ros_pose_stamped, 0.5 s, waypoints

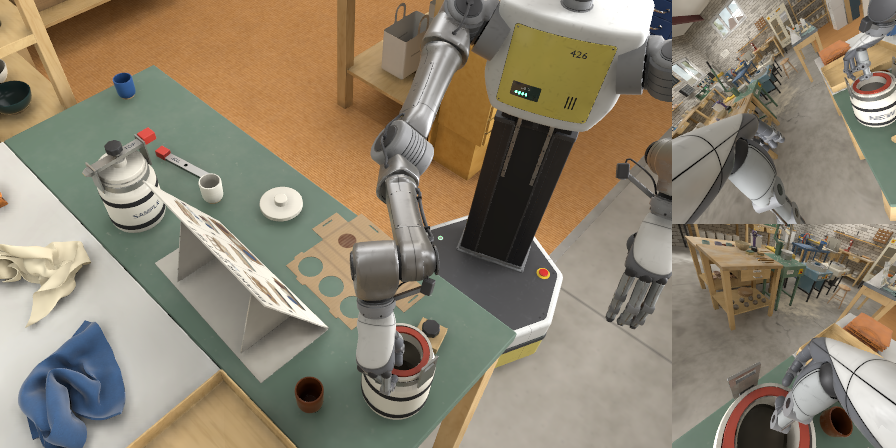R 872 -75 1033, -21 26 -94, 98 11 -18, 7, tips 17 34 122, 18 67 122, 7 48 72, -11 45 63. L 644 237 1189, 0 0 -100, -100 -1 0, 104, tips 9 10 133, 25 -112 135, 7 -113 135, -11 -113 131. Base. Camera 1359 27 2046, -58 -26 -77, -41 91 0
right_pose: {position: {x: 0.8718, y: -0.0747, z: 1.0331}, orientation: {x: -0.666, y: -0.727, z: -0.026, w: 0.165}}
right_gripper: {position: 0.0069}
right_thumb: {thumb_x: 0.0170, thumb_y: 0.0343, thumb_z: 0.1223}
right_index: {index_x: 0.0184, index_y: 0.0672, index_z: 0.1224}
right_middle: {middle_x: 0.0072, middle_y: 0.0476, middle_z: 0.0715}
right_ring: {ring_x: -0.0112, ring_y: 0.0452, ring_z: 0.0632}
left_pose: {position: {x: 0.6436, y: 0.2373, z: 1.1888}, orientation: {x: -0.710, y: 0.704, z: 0.000, w: 0.001}}
left_gripper: {position: 0.1037}
left_thumb: {thumb_x: 0.0088, thumb_y: 0.0099, thumb_z: 0.1331}
left_index: {index_x: 0.0249, index_y: -0.1125, index_z: 0.1348}
left_middle: {middle_x: 0.0065, middle_y: -0.1125, middle_z: 0.1353}
left_ring: {ring_x: -0.0114, ring_y: -0.1133, ring_z: 0.1313}
base: {forward: 0.0000, left: 0.0000, turn_left: 0.000}

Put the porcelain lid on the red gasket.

right_pose: {position: {x: 0.8718, y: -0.0747, z: 1.0317}, orientation: {x: -0.666, y: -0.727, z: -0.025, w: 0.166}}
right_gripper: {position: 0.0103}
right_thumb: {thumb_x: 0.0169, thumb_y: 0.0331, thumb_z: 0.1221}
right_index: {index_x: 0.0183, index_y: 0.0694, index_z: 0.1235}
right_middle: {middle_x: 0.0072, middle_y: 0.0469, middle_z: 0.0793}
right_ring: {ring_x: -0.0112, ring_y: 0.0440, ring_z: 0.0707}
left_pose: {position: {x: 0.6439, y: 0.2371, z: 1.1887}, orientation: {x: -0.710, y: 0.704, z: 0.000, w: 0.001}}
base: {forward: -0.0001, left: 0.0000, turn_left: 0.000}
